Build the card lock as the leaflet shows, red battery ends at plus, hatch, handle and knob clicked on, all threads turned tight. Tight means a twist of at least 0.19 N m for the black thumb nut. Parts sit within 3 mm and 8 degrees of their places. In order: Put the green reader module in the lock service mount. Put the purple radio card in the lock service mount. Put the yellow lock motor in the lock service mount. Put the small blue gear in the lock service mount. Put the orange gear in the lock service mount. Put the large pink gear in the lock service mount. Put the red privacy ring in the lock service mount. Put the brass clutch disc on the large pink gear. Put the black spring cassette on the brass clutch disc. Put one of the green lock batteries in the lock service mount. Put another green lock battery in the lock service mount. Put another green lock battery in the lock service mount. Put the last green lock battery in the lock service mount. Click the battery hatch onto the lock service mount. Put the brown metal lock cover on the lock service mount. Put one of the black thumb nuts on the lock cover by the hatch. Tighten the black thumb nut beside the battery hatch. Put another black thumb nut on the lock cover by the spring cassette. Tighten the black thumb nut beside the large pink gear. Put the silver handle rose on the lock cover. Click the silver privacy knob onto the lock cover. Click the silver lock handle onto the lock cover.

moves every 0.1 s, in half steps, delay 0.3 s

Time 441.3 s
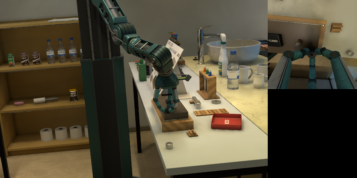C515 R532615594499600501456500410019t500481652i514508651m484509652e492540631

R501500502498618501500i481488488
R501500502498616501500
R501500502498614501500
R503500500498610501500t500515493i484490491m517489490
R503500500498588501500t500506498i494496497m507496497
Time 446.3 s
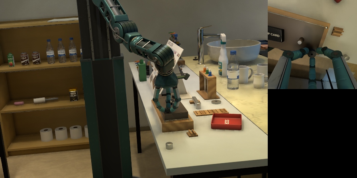C515 R532614594500600501489501401025t500480653i518510652m482511652e493538629

Rt500513495i490494494m513493493
Rt500516494i485491491m517490491
Rt500517492i482490489m519489489
R500500497500514500500t500518491i480488487m521488487
R500500497500532500500i481489488m520488488
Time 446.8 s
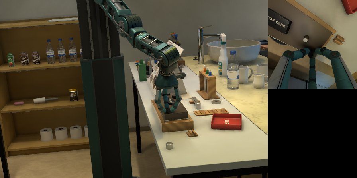C515 R532615595500600501510501400020t500482652i515509652m483510652e498531626

R500500497498564501500t500514493i485491491m516491491
R500500497498594501500t500516493i483490490m518490490
R500500497500614500500t500518491i481489488m520488488
R500500497500620500500t500519491i480488487m522488487
R499500498500618500500
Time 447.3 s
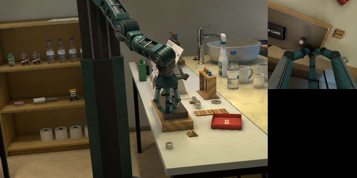C515 R532615594499600501479500402019t500482652i515509651m484509652e495536628

R499500498498620501500
R499500498498620501500
R500500500498620501500
R498500501497616500500
R498500501497612500500t500517492i482489489m520489489
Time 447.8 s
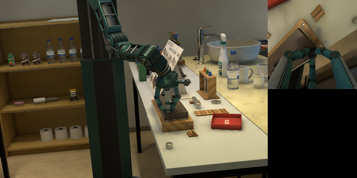C515 R532615594499600501405499469018t500483652i515508651m484509652e483551642

R500500500500592500500t500508497i491495496m509495496
R501498502500566500500t500499500i500500501m500500501
R501496502500524500500i501500500m499500500
R501496502500486500500t500498499i501501499m499501499
R500496500500446500500i501501499m498501499
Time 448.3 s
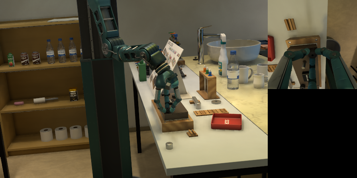C515 R532615594500600501418499557020t500482653i515509652m483510652e478557656

R498498501500412500500t500497500i502501499m497502499
R500498500500392500500t500495500i504502500m496502500
R502498499502384499500
R500500497502382499500m499501501
R500500497500382497500
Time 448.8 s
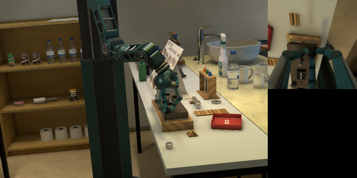C515 R532614594499600501403499523027t500479652i518511652m480511652e478557654

R500500497500382497500
R502498499502382499500
R501498502502384499500t500505501i496497501m505497500
R500498500500384500500t500509501i492495501
R501502502500402500500t500505500i496498500m505497500
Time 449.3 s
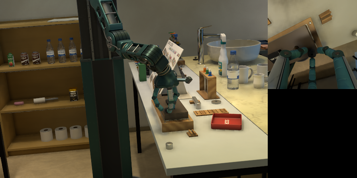C515 R532614594500600500431500428033t500475652i521512652m478513653e485548639

R501504502500430500500i495497500m505497500
R498506501501470502500t500506497i494497497m505497497
R499504498500510500500t500513495i486492493m513492493
R499502498500552500500t500516493i483490490m517490490
R499502498500590500500t500514494i484491491
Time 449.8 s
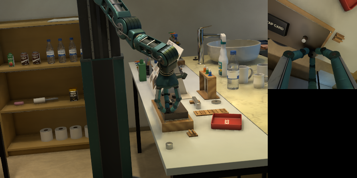C515 R532615594500600501505501400021t500480653i516509653m483510653e497534627

R499502498500612500500t500515492i483490489m519489489
R497500500500618500500t500517492i481489488m521488488
R497500500500620500500t500519490i479488486m523487485
R498500501500620500500t500518491
R498500501500622500500
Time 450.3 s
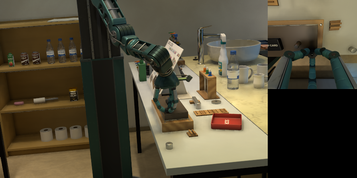C515 R532615594500600501446500416018t500483652i514508652m483510652e490542632

R498500501498620501500
R500500503498618501500
R500500503497616500500
R500500503499600498500t500509496i489494494m512493494
R502500503499572498500t500499500i499500500m501500500
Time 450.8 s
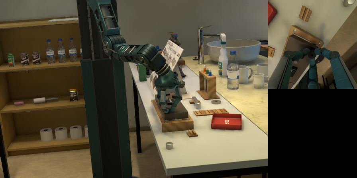C515 R532615594499600501400499504018t500483652i514508652m483510652e480554648

R502498503i501500500m499500500
R501496502499496498500t500498500i501500500m499501500
R501496502500456500500i501500499m499501499
R501496502500418500500t500498500i501501499m498501500
R500498500502396499500t500495499i505503499m496502500
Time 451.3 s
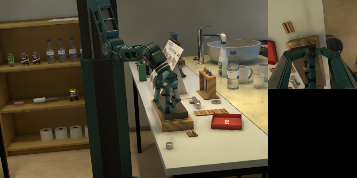C515 R532615594500600501421499561022t500481653i516509653m482510653e478558656

R500498497500386497500t500495500i506503500m497502500
R500498497500382497500t500497500
R502498499500382497500i501501500
R502500499502382499500
R502500499500382500500i499500500
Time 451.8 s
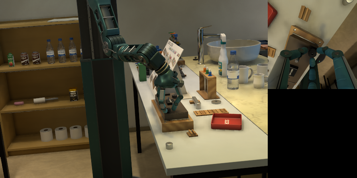C515 R532614594499600501401500487032t500475652i521512652m479512652e479555649

R502498499500382500500t500505500i497498500m504498500
R502498499502382499500i492495500m509495500
R500500500502396499500t500505500m505497500
R500504503502424499500t500505500i496498500m504498500
R500506503500454500500t500502499i498499499m503498498
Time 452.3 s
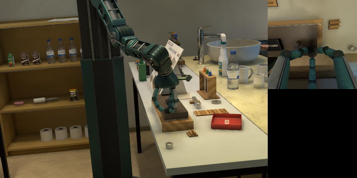C515 R532614594499600500462500408029t500478652i520512652m480512652e489543633

R498504501500480500500t500508496i490494494m512493494
Rt500512493i484491490m518490490
Rt500512494i485491491
R500500500t500511495i485492492
R500500500500508500500
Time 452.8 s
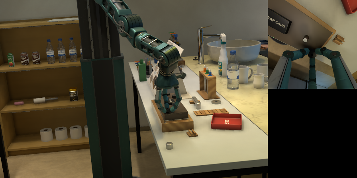C515 R532615594500600501510501400020t500481652i515509652m484509652e499531626

R500500500500522500500
R499500498500550500500
R499500498500584500500
R499500498498606501500i485492492m518490491
R500500500498616501500t500513494i482490490m520489489
R500500500500618500500t500515492i480489488m522488487
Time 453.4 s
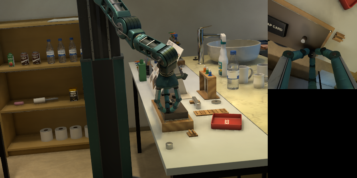C515 R532615594500600501493501400019t500482651i515509651m484509652e496534627

R500500500500618500500t500516492i479489487m523487485
R498500501500618500500i480489487
R500500503498618501500i480489488
R500500503498618501500
R501500502498616501500
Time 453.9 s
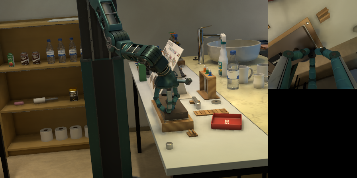C515 R532615594499600501413500452018t500482651i514508651m484509652e483550641

R501500502499602498500t500509496i487493493m514492493
R501500502497576500500t500502499i498499499m503499499
R503498500498540501500t500499500i501500500m499500500
R503496500500500500500t500499500i501500500m499501500
R503496500500462500500t500498500i501500500m499501500
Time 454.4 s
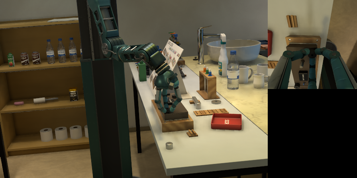C515 R532615594500600501412499548018t500482651i515508651m484509652e478557655

R500498500501424502500t500497500i501500499m498501500
R498500501501398502500i501501499
R499498498500386500500
R500500497500382497500
R500500497500382497500
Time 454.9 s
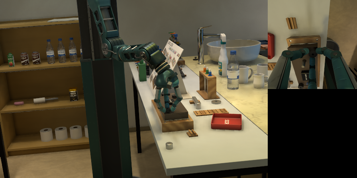C515 R532615594499600501408499540025t500479652i518510652m482511653e478557654

R502500499502382499500t500499500i502501500m498501499
R502498499502382499500t500498501i502501501m498501500
R500498500502382499500t500502501i498499501m504498500
R500500500500382500500t500504501m504498501
R500500500500392500500t500505500i496498500m504497500
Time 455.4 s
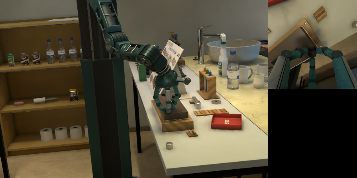C515 R532615594500600500418500442028t500478652i519511651m480511652e484549640

R501502502502418499500t500501500i496498500m505497500
R501504502502454499500i496498500m501500499
R500504500500496500500t500507497i494496497m508496496
R500504500500536500500t500514494i486492492m516491491
R498502501498576501500t500517492i483490489m520488488
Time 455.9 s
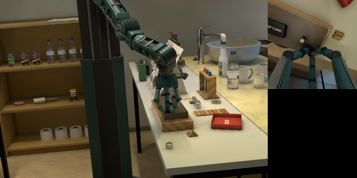C515 R532615594500600501499501400022t500480653i517510652m483510653e497534627

R498500501498604501500t500514494i486492492m517490491
R498500501500616500500t500515493i484491491m519489489
R500500500500618500500t500517491i482489488m521487487
R501500502500618500500t500518491i481489488m522487486
R501500502500618500500m522487486
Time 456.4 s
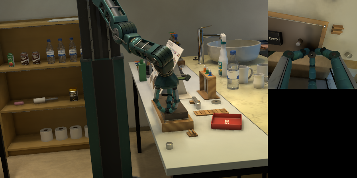C515 R532615594499600500461500408019t500482652i515508652m484509652e491541631

R501500502500618500500i481489488m522486486
R501500502498618501500
R501500502498616501500
R502500503498606501500t500513494i486492492m516490491
R504500502497582500500t500504499i496497498m505497498
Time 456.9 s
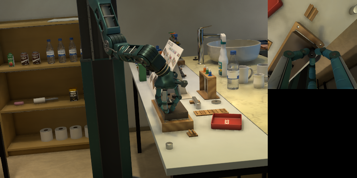C515 R532615594499600502401499487018t500482652i514508651m484509652e480554647

R504498499497550500500t500499500i501500500m499500500
R504496499498508501500t500499500m499501500
R503496500500470503500t500498500i501500500m499501500
R502496499501430502500t500498499i501500499m498501499
R499498498500404500500t500496500i502501499m497502500
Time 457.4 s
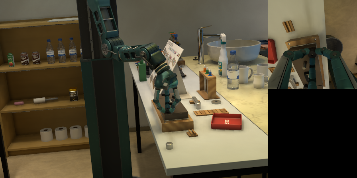C515 R532615594501600501421500561021t500481653i516509652m483510653e477558657

R499500498500388497500t500497500
R500500500502384499500
R500500497502382499500t500499500i502501500m498501500
R500500497499382498500t500499500i502501501
R500500497500382497500t500499500
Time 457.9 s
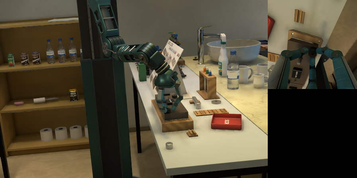C515 R532615594499600501400499505028t500477652i519511652m480511652e479555650

R500498500502382499500t500502500i499499501m503498500
R501498502500382500500t500504500i496498500m504498500
R501500502500386500500t500504500i496497500m504498500
R501502502502412499500t500504500i495497500m504497500
R500504500503442500500t500499500i496497500m504497500
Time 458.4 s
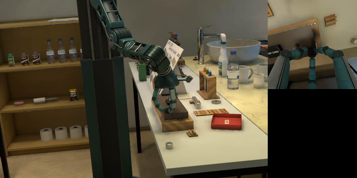C515 R532615594500600501445500417031t500476652i521512653m479512652e488544634

R500504500500472500500t500502499i497498498m504498498
R500502500500490500500t500508496i491495494m510494494
R500502503t500514494i486492492m515491491
Ri486491492
Rm515491491
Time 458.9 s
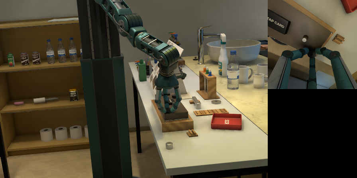C515 R532615594500600501509501400022t500479652i516509653m483510653e499530625

R500498503500502500500t500516492i481489489m520488488
R500500500500516500500t500519490i478487485m523486484
R500500500500536500500t500520490i477486485m524486484
R500500500498570501500i478487485m523486484
R500500500498600501500m523486485
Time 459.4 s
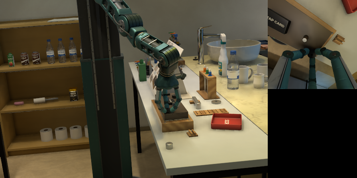C515 R532615594500600501509501400018t500481651i515508651m485509652e499531625

R500498503500614500500
R501498502500618500500
R501500502500618500500
R501500502498618501500
R501498502498618501500i479487486m523485484
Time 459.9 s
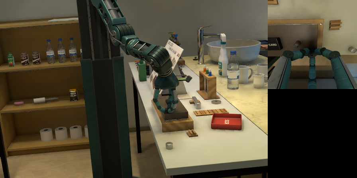C515 R532615594499600501446500416018t500481652i514508651m485509651e489543633

R504498502498618501500
R503500500498616501500t500520489i479486486m523485484
R503498500498610501500t500516492i482489489m519488488
R504498499497588500500t500506497i493495496m508495496
R504498499497558500500t500499500i501500500m499500500
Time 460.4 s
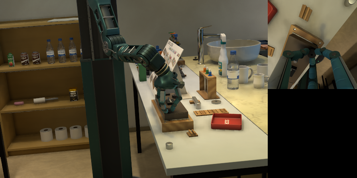C515 R532615594499600502400499503018t500481651i514508651m485509651e479555649

R504496499498516501500t500499500
R503494498498480501500t500498500i501500500m499501500
R500496497498438501500t500498500i500500499m498501500
R500498497498406501500t500497500i500500499m498501500
R502500499500388500500t500499500
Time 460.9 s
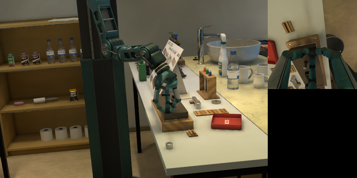C515 R532615595501600502421500562022t500480652i517510652m484510652e477558657

R502500499502384499500i500500499
R499500498502382499500
R500500497500382497500
R500498497500382497500
R502498499500382500500t500500501i502501502m501500501
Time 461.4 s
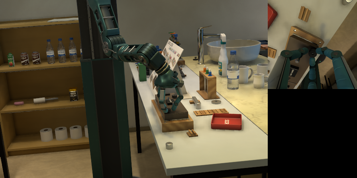C515 R532615594499600501401499489026t500478652i518510651m481511652e480554648

R501498502500382500500t500503501i499499502m504498501
R501500502502384499500m504498500
R501502502502406499500t500505500i496498500m505497499
R500504500500436500500t500502499i497499499
R502504499500480500500t500510495i488493493m515492492
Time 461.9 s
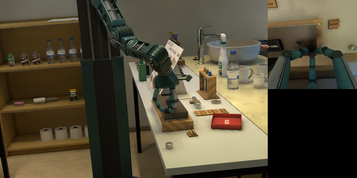C515 R532615594500600500460500408026t500478652i519511652m482510653e491541632

R502504499500518500500t500517491i479488486m524486485
R502504499498562501500t500520489i475486483m528484481
R502502499498596501500i476486484
R502500499498614501500
R502500499499618498500
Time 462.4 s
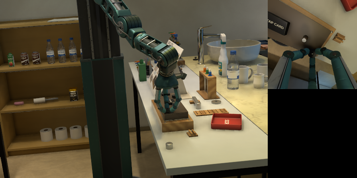C515 R532615594500600501500501400019t500482652i515509651m484509652e497533626

R502502499499620498500
R502500499499620498500
R502500499498618501500
R502500499498618501500
R502500499498616501500
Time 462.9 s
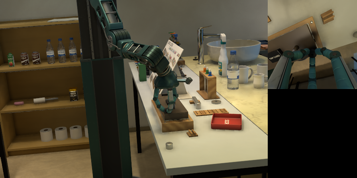C515 R532615594499600501419500441018t500483651i515509651m485509652e484549639

R502500499497612500500
R502500499499592498500
R502500499499562498500t500518491i476487485m526485482
R500500497500532500500t500512494i482491490m520489488
R500500497500514500500t500514494i480490489m522488487
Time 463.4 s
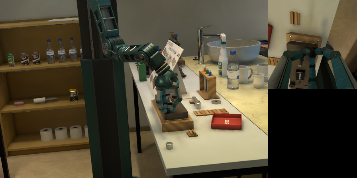C515 R532615595499600501408499538018t500483651i515509651m485509652e478557654

Rt500516492i478488486m524487484
Rt500518491i475487484m527485482
Rt500517491i477488486m525487484
Rt500508497i489494495m512494494
R500500500500502500500t500499500i500500501m500500501
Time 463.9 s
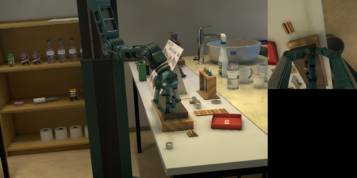C515 R532615594500600501423500564018t500483651i516509651m485509652e478558657

R500498500500492500500t500499500i501500500m499500500
R500496500501474502500t500498499i501501499m499501499
R499496498501442502500t500498500i501501499m499501499
R499498498500412500500t500496500i503502499m497501499
R499500498502392499500t500497500
R500500500502384499500t500498500i502501500m497502500
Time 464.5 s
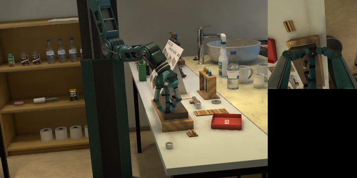C515 R532615594500600501416499555023t500481651i518510652m482510653e478558657

R502500499502382499500t500499501i501501501
R502500499502382499500t500498501
R500498497502382499500
R500498500502382499500t500501500
R500500500502382499500t500505500i496498500m504498500
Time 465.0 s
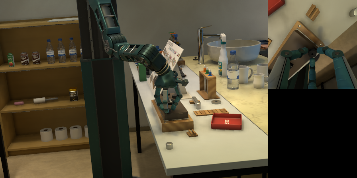C515 R532615594499600501407500463031t500477652i521512652m479512652e481553645

R500500500502382499500
R501500502502402499500t500505500i496498500m504498500
R501504502502432499500t500500499i496498500m504498500
R500506500500472500500t500500499i496498500m504498500
R500502500500510500500t500505498i496498498m505497498
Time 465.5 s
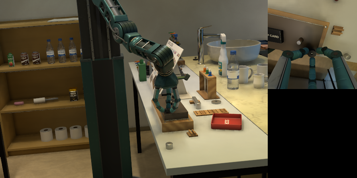C515 R532615594500600501485501401025t500479653i518510652m482511652e493538629

R500502500500552500500t500513495i489493493m513492492
R500502500498588501500t500517493i483490489m519489488
R499500498498610501500
R497500500500618500500t500517492i482489489m521488487
R498500501500620500500t500518491i480488487m523487485
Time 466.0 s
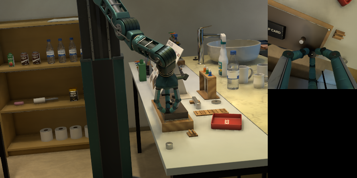C515 R532615594500600501482501402019t500481652i515508651m484509652e496535627

R498500501500620500500t500520490i478487485m526485483
R498500501500620500500
R497500502498620501500t500519490m526485483
R501500502498620501500t500520489
R502500499497618502500
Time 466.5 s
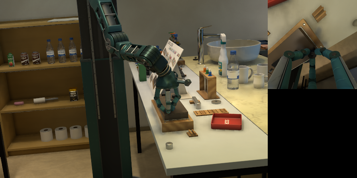C515 R532615594499600501407500464018t500483652i514508651m483510652e483550641

R500500497497600500500m522488485
R501500502497570500500i475486483m525486483
R502500499497540500500
R502500496498518501500i475486484m524487485
hold
